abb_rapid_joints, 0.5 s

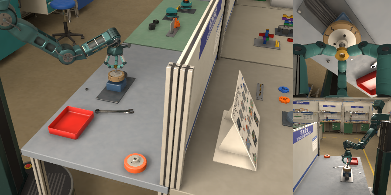R joints -23 41 71 36 -93 121, 546 271 147, 0 0 -100, 0 -100 0, 24, tips 0 -21 136, 18 10 136, -17 10 136. Torso joints 762. Base. Camera 714 -1416 1059, 1 83 -55, 100 0 2
MoveAbsJ [-23.2,41.1,70.8,36.2,-92.9,121.2], vmax, fine, tool0;
g_MoveTo 23.8;
Set_thumb [0.0,-21.0,135.5];
Set_index [17.6,10.1,136.0];
Set_middle [-16.7,9.7,136.1];
Set_torso [762.4];
Set_base [0.0,0.0,0.0];

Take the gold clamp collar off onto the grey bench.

MoveAbsJ [-25.8,39.3,76.6,35.4,-94.9,125.5], vmax, fine, tool0;
g_MoveTo 9.0;
Set_thumb [0.0,-18.8,133.8];
Set_index [13.0,7.4,133.2];
Set_middle [-12.5,7.1,133.5];
Set_base [0.1,0.0,0.0];
